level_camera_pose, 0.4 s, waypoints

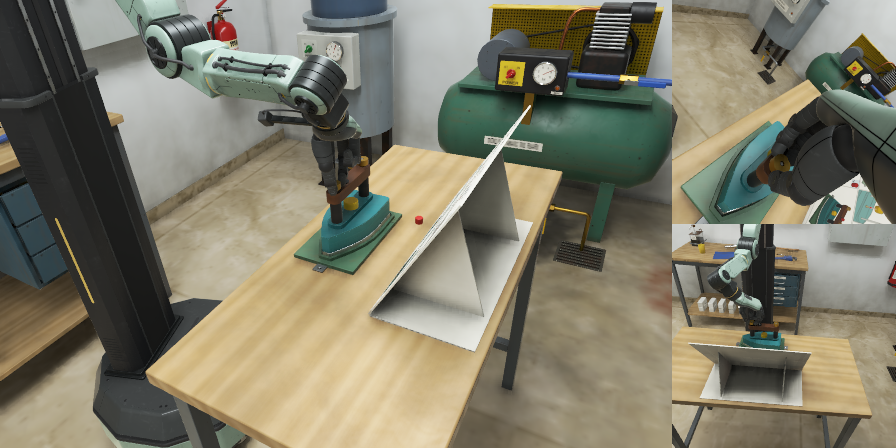R -35 452 865, 0 100 0, 21 0 98, 16, tips 19 37 148, 31 73 149, 8 72 148, -13 48 77. Base. Camera 1433, -4 54 84, 100 7 0
R491613466500600500521500598016t500500500i500500500m500500500r500500500 B500500500

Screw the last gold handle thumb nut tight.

R491613466500600500548500587001t504530490i498485495m500489496r500500495
